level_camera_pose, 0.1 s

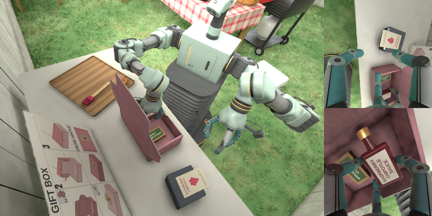R 1 682 442, -10 100 3, 44 2 90, 74, tips 0 -45 146, 45 25 147, -35 14 146. L 261 559 261, -20 90 -39, -33 -44 -84, 76, tips 0 46 146, 40 -23 146, -40 -23 146. Base. Camera 1534, 8 81 58, 100 -10 0
R500670360490600503544502590074t500500500i500500500m500500500 L565640315480590461467456416076t500500500i500500500m500500500 B500500500

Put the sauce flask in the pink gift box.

R500678360490599504545501589060t500507499i477488496m515498497 Li501500500
